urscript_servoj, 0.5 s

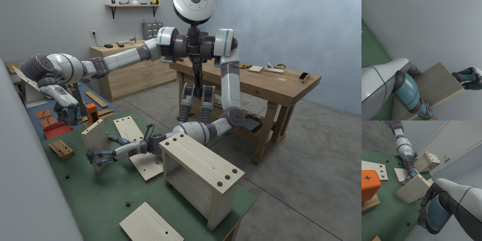R joints 99 48 -50 71 97 -82 -72, 873 -359 214, 26 -4 -96, 10 99 -1, 0, tips 24 45 133, 27 70 135, 9 54 85. L joints 76 15 -60 76 111 -5 26, 858 -235 120, -1 -100 2, -100 1 -1, 106, tips 22 2 154, 29 -126 155, 5 -124 155. Torso joints 421. Base. Camera 1363 277 646, -81 -24 -53, -28 96 0
servoj([1.7249, 0.8318, -0.8749, 1.2424, 1.6945, -1.4250, -1.2480]) # right
rq_move(255) # right
set_thumb([0.024, 0.045, 0.133]) # right
set_index([0.027, 0.070, 0.135]) # right
set_middle([0.009, 0.054, 0.085]) # right
servoj([1.3183, 0.2535, -1.0390, 1.3277, 1.9347, -0.0934, 0.4467]) # left
rq_move(27) # left
set_thumb([0.022, 0.002, 0.154]) # left
set_index([0.029, -0.126, 0.155]) # left
set_middle([0.005, -0.124, 0.155]) # left
set_torso([0.421])
set_base([0.000, 0.000, 0.0000])

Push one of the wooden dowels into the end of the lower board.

servoj([1.8350, 0.7309, -0.9254, 1.3014, 1.5744, -1.3797, -0.9165]) # right
set_thumb([0.024, 0.047, 0.132]) # right
set_index([0.028, 0.068, 0.134]) # right
set_middle([0.008, 0.054, 0.085]) # right
servoj([1.3179, 0.2528, -1.0392, 1.3267, 1.9343, -0.0930, 0.4466]) # left
rq_move(58) # left
set_thumb([0.024, -0.043, 0.153]) # left
set_index([0.029, -0.101, 0.159]) # left
set_middle([0.006, -0.106, 0.155]) # left
set_base([0.000, 0.000, -0.0001])
